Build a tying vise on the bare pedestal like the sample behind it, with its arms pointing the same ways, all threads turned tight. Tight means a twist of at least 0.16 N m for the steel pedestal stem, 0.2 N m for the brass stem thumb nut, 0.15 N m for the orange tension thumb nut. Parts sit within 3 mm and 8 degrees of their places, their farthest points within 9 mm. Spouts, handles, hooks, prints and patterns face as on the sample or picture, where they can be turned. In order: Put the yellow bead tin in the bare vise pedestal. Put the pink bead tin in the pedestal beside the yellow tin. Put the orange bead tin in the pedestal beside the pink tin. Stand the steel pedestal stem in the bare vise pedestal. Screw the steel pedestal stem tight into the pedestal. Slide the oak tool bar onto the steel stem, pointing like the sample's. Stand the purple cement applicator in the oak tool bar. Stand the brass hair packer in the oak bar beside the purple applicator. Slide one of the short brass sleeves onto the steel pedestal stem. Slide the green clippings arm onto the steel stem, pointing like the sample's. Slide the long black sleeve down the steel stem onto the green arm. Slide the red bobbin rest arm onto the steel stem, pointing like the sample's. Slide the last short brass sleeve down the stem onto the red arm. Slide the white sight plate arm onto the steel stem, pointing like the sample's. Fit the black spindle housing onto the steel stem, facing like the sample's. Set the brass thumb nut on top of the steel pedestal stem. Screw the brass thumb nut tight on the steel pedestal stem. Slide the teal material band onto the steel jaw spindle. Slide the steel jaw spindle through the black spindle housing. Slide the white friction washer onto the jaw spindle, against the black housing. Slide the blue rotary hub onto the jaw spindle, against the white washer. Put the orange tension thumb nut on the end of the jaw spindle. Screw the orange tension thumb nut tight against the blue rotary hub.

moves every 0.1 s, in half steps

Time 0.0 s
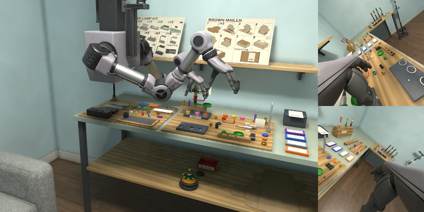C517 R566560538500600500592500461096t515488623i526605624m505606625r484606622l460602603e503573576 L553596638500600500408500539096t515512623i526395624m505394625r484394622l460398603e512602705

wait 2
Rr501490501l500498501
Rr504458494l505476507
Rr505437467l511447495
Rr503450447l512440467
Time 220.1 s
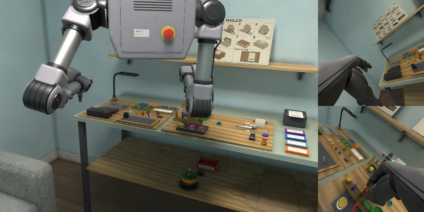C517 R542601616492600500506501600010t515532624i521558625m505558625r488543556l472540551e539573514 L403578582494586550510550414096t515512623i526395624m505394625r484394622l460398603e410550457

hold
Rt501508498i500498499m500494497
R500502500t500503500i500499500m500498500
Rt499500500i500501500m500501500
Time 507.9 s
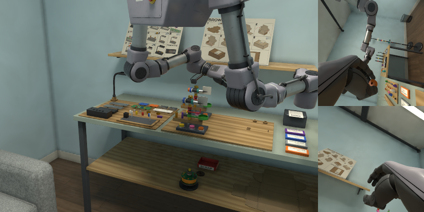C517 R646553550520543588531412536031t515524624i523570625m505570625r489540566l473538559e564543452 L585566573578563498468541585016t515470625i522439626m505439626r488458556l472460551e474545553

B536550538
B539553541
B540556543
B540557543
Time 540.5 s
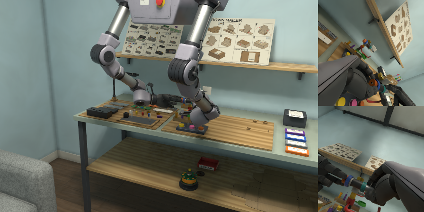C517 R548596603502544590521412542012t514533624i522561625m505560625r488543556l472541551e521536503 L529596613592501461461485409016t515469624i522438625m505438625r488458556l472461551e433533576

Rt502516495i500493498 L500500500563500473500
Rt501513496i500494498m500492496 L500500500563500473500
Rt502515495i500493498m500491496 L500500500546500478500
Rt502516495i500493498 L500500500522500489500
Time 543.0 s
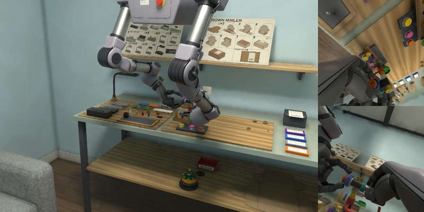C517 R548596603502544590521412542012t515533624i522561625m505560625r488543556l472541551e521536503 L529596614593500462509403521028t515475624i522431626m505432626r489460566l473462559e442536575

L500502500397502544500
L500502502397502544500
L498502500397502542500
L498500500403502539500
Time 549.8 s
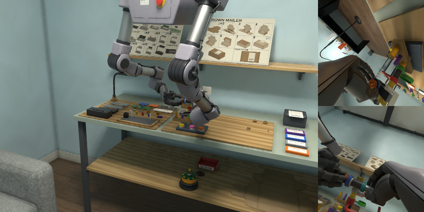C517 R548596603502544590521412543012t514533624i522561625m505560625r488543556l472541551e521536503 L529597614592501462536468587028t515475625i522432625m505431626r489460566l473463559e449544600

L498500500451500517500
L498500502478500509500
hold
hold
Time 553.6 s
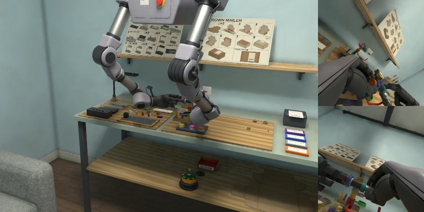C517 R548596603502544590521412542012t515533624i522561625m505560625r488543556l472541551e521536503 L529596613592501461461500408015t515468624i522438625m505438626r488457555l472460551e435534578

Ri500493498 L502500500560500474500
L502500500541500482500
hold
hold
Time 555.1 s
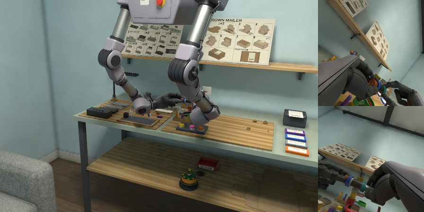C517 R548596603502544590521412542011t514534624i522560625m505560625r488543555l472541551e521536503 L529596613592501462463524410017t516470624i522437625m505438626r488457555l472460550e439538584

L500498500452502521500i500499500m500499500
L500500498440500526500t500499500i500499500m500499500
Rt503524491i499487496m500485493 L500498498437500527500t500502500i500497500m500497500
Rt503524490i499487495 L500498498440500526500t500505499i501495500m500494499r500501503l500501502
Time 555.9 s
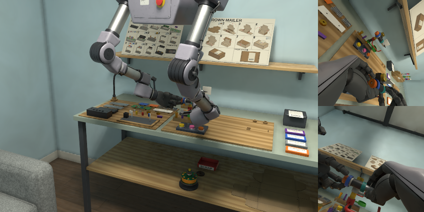C517 R548596603502544590521412542011t515534624i522560625m505560625r488543555l472541551e521536503 L529595613592502460469440426029t515475625i522431625m505431625r488459562l473461556e435529566

Rt503525490i499487495m500485492 L500502502431496532500i500501500r500501504l500501503
Rt502522492i499488496m500486494 L500502502422496535500r500501502l500501502
Rt503525490i499487495m500485493 L502502502413498540500
Rt503528488i499485494m500484491 L502502502411498542500l500500501
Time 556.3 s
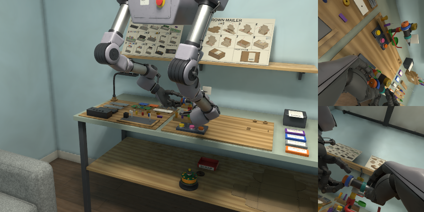C517 R548596603502544590521412542011t515534624i522560625m505560626r488543555l472541551e521536503 L529595613592502461489406469029t515475625i522431625m505432625r489460566l473463559e441531564

Rt504531486i499484494m500482491 L500502502422498537500
L498504500439498528500
L498502500463500517500
L500502500
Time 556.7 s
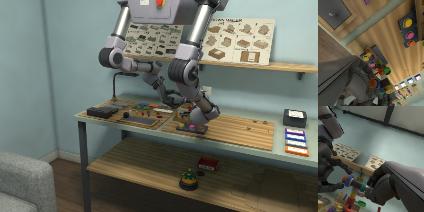C517 R548596603502544590521412542011t515534624i522560625m505559625r488543555l472541551e521536503 L529596614592504461510401512029t515475625i522431625m505432625r489460566l473462560e443535572

hold
hold
L502500498t500497500i500502500m500502500
Lt500494500i500505500m500505500
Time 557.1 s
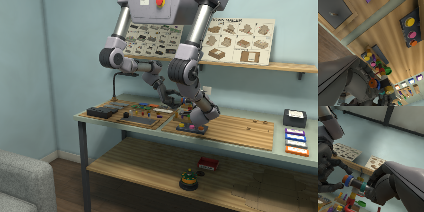C517 R548596603502544590521412542011t515534624i522560625m505560625r488543555l472541551e521536503 L529596614592504461510401513028t515474625i522432625m505432625r489460566l473462560e444536572

L502500498m500505500
Lt500495500i500505500m500505500
Lt500495500i500505500m500505500
Lt501484495i499507498m500507497r500500499l500500499
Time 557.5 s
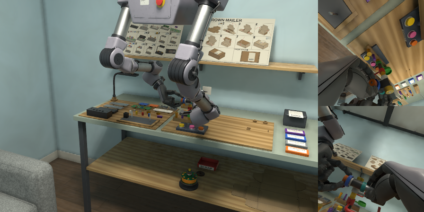C517 R548596603502544590521412542011t515534624i522560625m505560625r488543555l472541551e521536503 L530596614592504461510401513018t515470625i522437626m505437626r489460566l473462560e444536572

Lt503469486i499514494m500514492r500500497l500500497
Lt504465483i499517493m500516491
Lt504469485i499515494m500515492r500500497l500500498
L498502500504500499500t504467484i499517494m500517492r500500497l500500498
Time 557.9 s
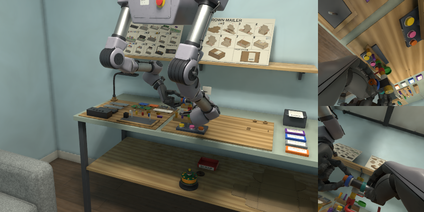C517 R548596603502544590521412542011t515534624i522560625m505560625r488543555l472541551e521536503 L530596613592504461510401513014t515467624i522438625m505438625r489460563l473462557e444536572

L498500500522500491500l500500498
L498500500543500482500i499516494m500516492r500500497l500500498
L498500498556500476500t504469485l500500498
L498500500560500474500t503470486i499515494m500515493r500499497l500499498
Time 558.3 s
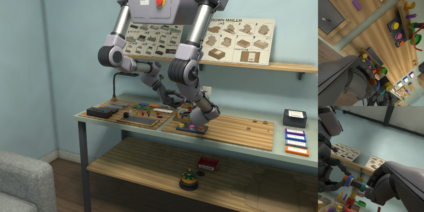C517 R548596603502544590521412542011t515534624i522560625m505560625r488543555l472541551e521536503 L530596613592504462499401488014t516467624i522438625m505438625r489460559l473462554e443533566

L498500500563500473500t502471487m500514493l500499498
L500500500565500473500t501472488m500513494r500499498l500499498
L498500500565500473500t500472488i499514495r500499499
L500500500562500475500
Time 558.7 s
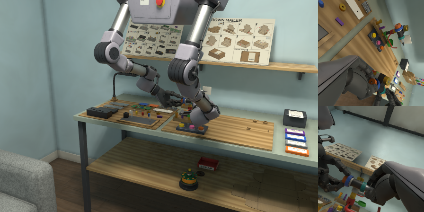C517 R548596603502544590521412542011t515534624i522560625m505560626r488543555l472541551e521536503 L530596613593503463481418446014t518466624i522437625m505438625r488459557l473461552e440529561

L500500502556500476500t499472487i499515494r500499499l500499499
L500500502550500479500
Rt503527488i499485494m500483491 L500500502532500488500
Rt503529488 Lt499469486i499516494m500514494r500499500
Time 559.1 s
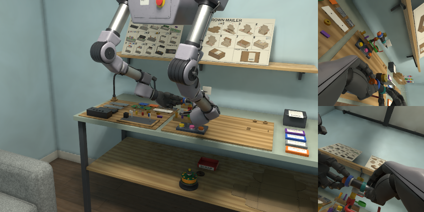C517 R548596603502544590521412542011t515534624i522560625m505560625r488543555l472541551e521536503 L530596613593503464472443423014t519467624i522438625m505439624r488458556l472460551e436529564

Rt504530486i499484493m500482490 L500498502502500498500t498468485i499517494m500514493
hold
hold
L500500502504500499500t499469486i499516494
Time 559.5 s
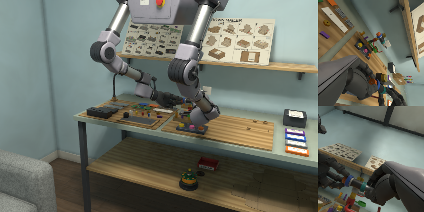C517 R548596603502544590521412542010t515534624i522560625m505559625r488543555l472541551e521536503 L530596613593502464472444422014t517467624i522438625m505438625r488457556l472460551e435529565

L500500500519502493500t498470486m500514493
L500500500535502485500
L500500502539502483500t498471487i499515494m500513494
L500500502537500485500
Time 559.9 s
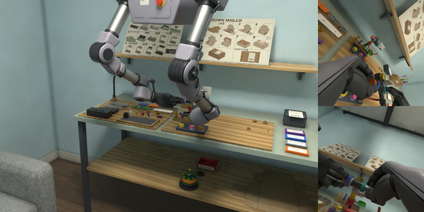C517 R548596603502544590521412542010t515534624i522560625m505559625r488543555l472541551e521536503 L529596613593502464468461414014t518467624i522438625m505439625r488457556l472460551e433530570

L500498502524500489500t497472487
hold
hold
L500498502502502498500t496470486i499516494
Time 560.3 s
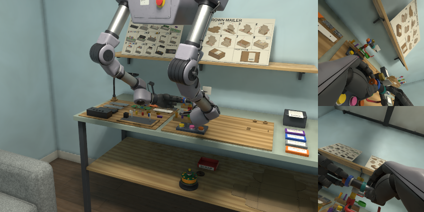C517 R548596603502544590521412542010t515534624i522560625m505559625r488543555l472541551e521536503 L529596613594502465467471410014t517467624i522437625m505439625r488457556l472460551e433531572

hold
hold
Rt503529488i499485495m500483491 Lt499471487
Rt501514495i500493497m500491496 Lt501485495i500508497m500506497
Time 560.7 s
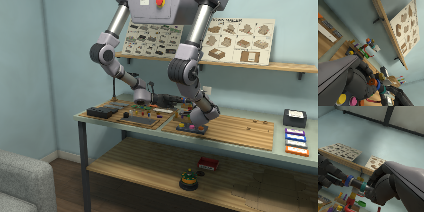C517 R548596603502544590521412542011t515534624i522560625m505559625r488543555l472541551e521536503 L529596613593502464466472410014t513467623i522437625m505439625r488457556l472460551e433531573

Rt500499500i500500499m500499500 Lt502500500i500500501m500501500
Ri500501500m500501500 Lt502501500i500499500m500499500
hold
Rt500500499i500501500m500500499 Lt500500499i500499499m500499499
Rt500499500i500501500m500501500 Li500498500m500499500
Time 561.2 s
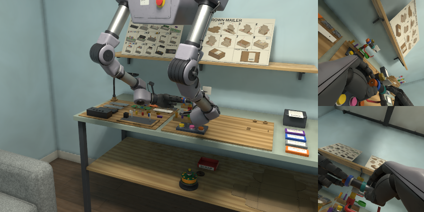C517 R548596603502544590521412543015t515532624i522562625m505562626r488543555l472541551e521536503 L529596613593501464466472410019t514470624i522435625m505437625r488457556l472460551e433531573

Rt500494500i500505500m500505500r500499501l500500501 Lt500505500i500495500m500495500r500501501l500500501
Rt500491500i501510500m500509499r500499505l500499504 Lt501507500i500495500m500493500r500502505l500501504
Ri501511500r500498507l501497505 Lt501506501i500497500m500495500r500503506l501502505
Rt500496500i500504500m500504500r500498507l501498506 Lt500502500r500502506l501502506
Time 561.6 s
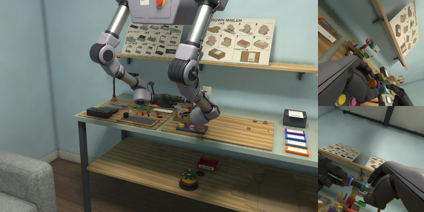C517 R548596603502544590521412543031t515524624i523572625m505570625r488542560l473539554e521536503 L529596613593501464466472410031t515476624i523431625m505430625r488459560l473461554e433531573

Ri500499500r500499505 Lr500501505
Rr500499503l500500503 Lt500499500r500500504l500500503
Rr500500502
Ll500500501
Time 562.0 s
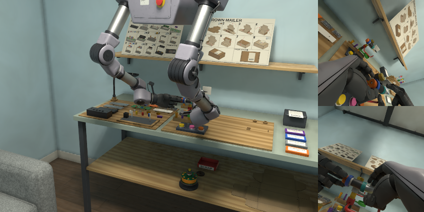C517 R548596603502544590521412543033t515523624i523571625m505571625r489540565l473538559e521536503 L529596613593501464466472410031t515476624i523430625m505430625r489460566l473462559e433531573

Rr500500501
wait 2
R499496492 L493500503
R501492482 L483500508
R501484468495502503500 L468496512508500501500
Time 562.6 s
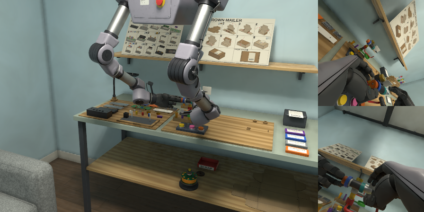C517 R548594601502544590521412543033t515523624i523571625m505571625r489540566l473538559e520536501 L527596614593501464466473410030t515476624i523430625m505430625r489460566l473463559e432531574

R504476458491506509500 L457488516518498503500
R509466453481510519500 L453474515534496503500
R519458454473514532500 L457458516550496503500
R522458461471516536500 L466454511554496504500
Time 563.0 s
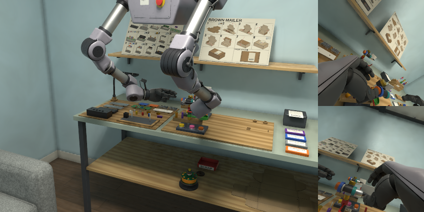C517 R551588591499558582539425553032t515523624i523571625m505571625r489540566l473538559e514527489 L518590617594514468468498405030t515476624i523430625m505430625r489460566l473463559e422527578

R523462467471516532500 L477462509546496505500
R520468475476514525500 L487476504530498502500
R517476480481512521500 L496490501514498500500
R512486488486510514500
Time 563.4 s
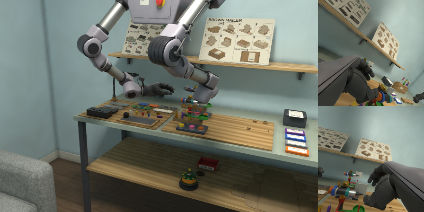C517 R555582585494570572556443560032t515523624i523571625m505571625r489540566l473538559e503517486 L515586618594521473470515406030t515476624i523430625m505430625r489460566l473463559e417523579

R507494495493506507500 L500500500
hold
R500500502
hold
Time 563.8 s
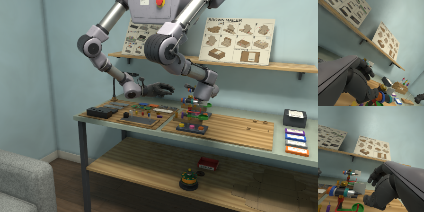C517 R555582585494571570558445560032t515523624i523571625m505571625r489540566l473538559e500516487 L515586618594521473470515406030t515476624i523430625m505430625r489460566l473463559e417523579

hold
hold
L501514496521508505500t500499500i500501500m500501500
L501530492545514513500t500496500i500504500m500504500
L501548492560518517500
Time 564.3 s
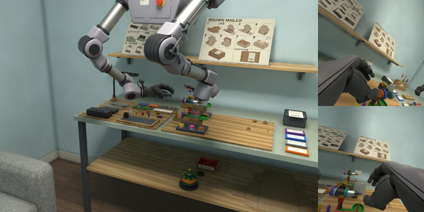C517 R555582585495571570558445560032t515523624i523571625m505571625r489540566l473538559e500516487 L515589618592529472464527411028t515474624i522432625m505432625r489460566l473463559e418525580

L502560488568520518500i500504500m500504500
L504568486572522518500t500497500i500504500m500504500
L504570486572522518500m500504500
L504574486572524520500t500497500i500504500m500504500
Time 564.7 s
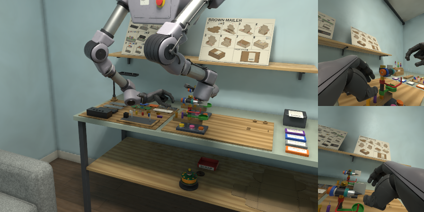C517 R555582585495571570558445560032t515523624i523571625m505571625r489540566l473538559e500516487 L516603615583553480447560440019t515470624i522437625m505437625r489460566l473463559e425530584

L504572488570522520500t500497500i500504500m500504500
L506570489570522520500t500497500i500504500m500505500
L506570489570522520500t500497500i500504500m500505500
L507560493562518517500t500497500i500504500m500505500
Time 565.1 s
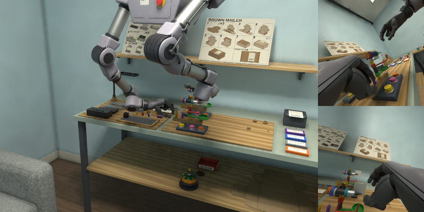C517 R555582585495571570558445560032t515523624i523571625m505571625r489540566l473538559e500516488 L516619613572569500432571484010t515467624i521441625m505443625r489460566l473463559e432536586

L507548497553516514500t500497500i500504500m500505500
L508536499543514512500t500497500i500504500m500505500
L510526503533510511500t500496500i500504500m500504500
L506512503517506507500i500504500
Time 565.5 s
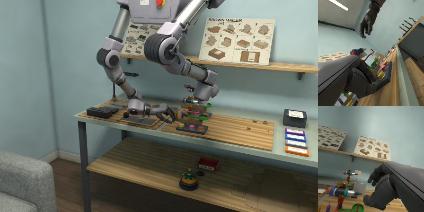C517 R555582585495571570558445560032t515523624i523571625m505571625r489540566l473538559e500516488 L518627614567572516426566513001t515463624i521446625m505448625r489460566l473463559e438538587

Lt500496500
Lt500496500i500502500
Lt500496500
Lt500497499i500503499m500502499
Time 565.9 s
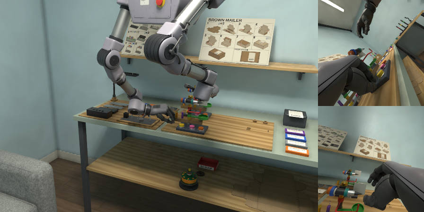C517 R555582585495571570558445560032t515523624i523571625m505571625r489540566l473538559e500516487 L518628614566573517425564516000t515460624i521448626m505449625r489460566l473463559e438538587

Lt502483493i499510496m500508496r500500498l500500499
Lt503478490i499513494m500511494r500500497l500500497
Lt502487495i499508497m500505497r500500497
Lt501497499i500503499m500500499r500500497l500500498
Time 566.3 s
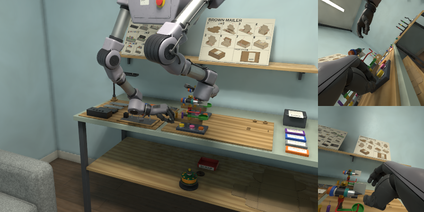C517 R555582585495571570558445560032t515523624i523571625m505571625r489540566l473538559e500516487 L518628614566573517425564516000t515457623i521449625m505452624r489460563l473462556e438538587

Lt500499500i500502500m500499501r500500497l500500498
Lt500499499i500502499r500500497l500500498
L504498501r500499498l500499498
L508496503
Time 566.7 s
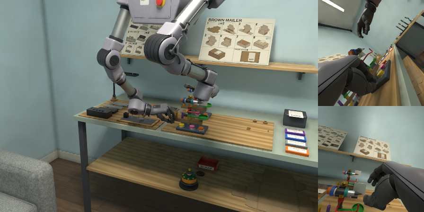C517 R555582585495571570558445560032t515523624i523571625m505571625r489540566l473538559e500516487 L519627614566573517425565516000t515460624i521451625m505451625r488459559l473462554e438538587

L508496503r500499500l500499500
L505498505r500500501
L505500505
L503500507t500496499
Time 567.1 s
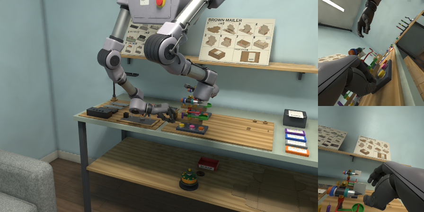C517 R555582585495571570558445560032t515523624i523571625m505571625r489540566l473538559e500516487 L520627615566573517425565516000t514461624i521451625m505452625r488459560l473461554e438538587

L501500504i500499500
L501500504t500497499
L501500504
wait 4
Li500498500
Li500498500
Li500498500
Li500498500
Li500498500
Li500498500
L501500504i500498500
L501500506i500498500
Li500498500
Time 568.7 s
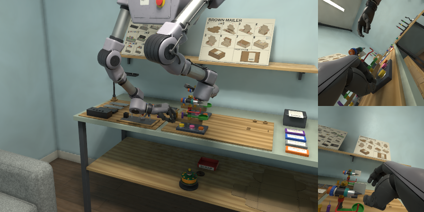C517 R555582585495571570558445560032t515523624i523571625m505571625r489540566l473538559e500516487 L520627616566573517425565516000t514461624i521451625m505452625r488459560l473461554e438538588

L503498508t500497499i500498500
Li500498500
Li500498500
Li500498500
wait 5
L503500508
L503500510
hold
hold
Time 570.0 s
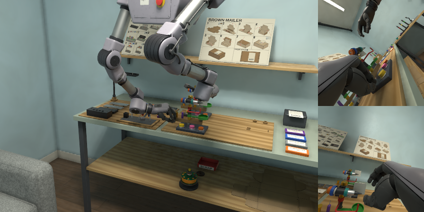C517 R555582585495571570558445560032t515523624i523571625m505571625r489540566l473538559e500516487 L520627616566573516425565516000t514461624i521451625m505452625r488459560l473461554e438539588

hold
Lt500498499i500497500
hold
hold
Lt500497499
Li500498500
hold
hold
L504498513
hold
L504500513
L504500515
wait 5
Li500498500
L506498513
hold
hold
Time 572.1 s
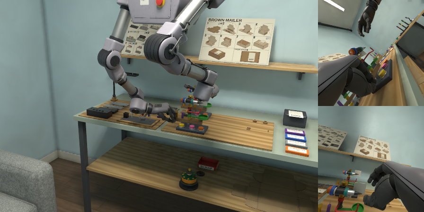C517 R555582585495571570558445560032t515523624i523571625m505571625r489540566l473538559e500516487 L520627616566573516425565516000t514461624i521451625m505452624r488459560l473461554e438539588

hold
L504500515
L506500515i500498500
hold
L506498515
hold
Li500498500
hold
hold
Li500498500
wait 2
L506500515i500498500
hold
Li500498500m500499500
Li500498500
L506498515i500498500
L506498515i500498500
Li500498500
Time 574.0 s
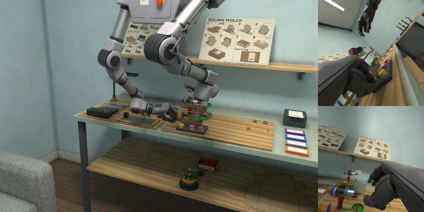C517 R555582585495571570558445560032t515523624i523571625m505571625r489540566l473538559e500516487 L520627616566573516425564516000t514461624i521451625m505452623r488459560l473461554e439539588

Li500498500
L505498511i500498500
L503498507i500498500
L502498502i500498500
L500498498i500498500
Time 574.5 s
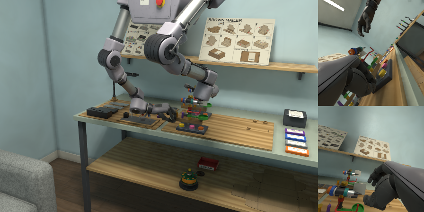C517 R555582585495571570558445560032t515523624i523571625m505571625r489540566l473538559e500516487 L520627616566573517425564516000t514461624i521451625m505452624r488459560l473461554e438539588

L499498496i500498500
L497500492i500498500
Li500498500
Li500498500
